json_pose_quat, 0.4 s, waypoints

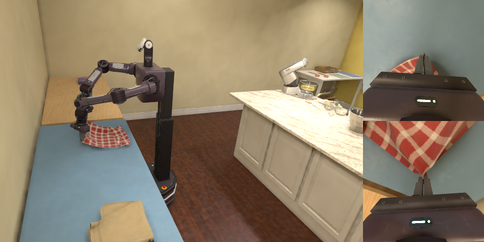R 556 -111 887, 5 0 -100, 80 60 4, 3. L 598 202 887, 5 0 -100, 66 -75 3, 2. Base. Camera 615 1943 1846, -38 -82 -42, -92 38 8
{"right": {"position": [0.556, -0.111, 0.887], "rotation": [0.022, 0.446, 0.895, 0.009], "gripper": 0.003}, "left": {"position": [0.598, 0.202, 0.887], "rotation": [0.007, 0.936, 0.351, 0.025], "gripper": 0.002}, "base": [0.000, 0.000, 0.000]}

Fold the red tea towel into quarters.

{"right": {"position": [0.556, -0.111, 0.888], "rotation": [0.023, 0.445, 0.895, 0.008], "gripper": 0.006}, "left": {"position": [0.598, 0.202, 0.888], "rotation": [0.006, 0.936, 0.351, 0.024], "gripper": 0.000}, "base": [0.000, 0.001, 0.000]}
